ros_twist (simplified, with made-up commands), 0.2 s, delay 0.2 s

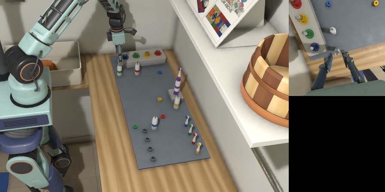R 439 362 116, 8 0 -100, 0 -100 0, 37. Base. Camera 204 -951 1132, 20 69 -69, 97 -22 6

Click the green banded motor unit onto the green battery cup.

twist: {linear: {x: -0.002, y: 0.000, z: -0.108}, angular: {x: 0.00, y: 0.00, z: 0.00}}
gripper: {position: 0.037}
cmd_vel: {linear: {x: 0.000, y: 0.000}, angular: {z: 0.00}}
